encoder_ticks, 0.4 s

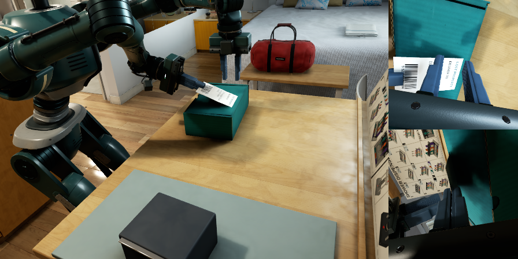R joints 110 2 -120 117 -141 100 43, 481 -15 117, 92 -16 -34, -34 7 -94, 0. L joints 106 2 -106 51 -69 89 -54, 571 17 137, 1 1 -100, 98 -19 1, 28. Torso joints 345. Base. Camera 637 -813 450, -20 84 -51, 98 18 -8
3295,2073,683,3380,441,3183,2536,0,3259,2071,846,2629,1268,3060,1432,28,345,0,0,2048

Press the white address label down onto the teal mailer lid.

3284,2020,620,3373,421,3200,2611,0,3219,1996,838,2599,1258,3026,1471,28,345,0,0,2048
